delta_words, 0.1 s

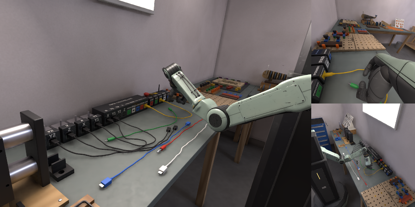R 150 362 1096, -24 91 34, 91 9 40, 9, tips 22 37 128, 24 76 130, 8 52 90, -13 48 80. Base. Camera 425, 3 33 94, 100 -9 0

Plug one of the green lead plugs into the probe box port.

R left 4 down 26 near 6 tipaway 0 open 1t500500500i500500500m500500500r500500500 B500500500
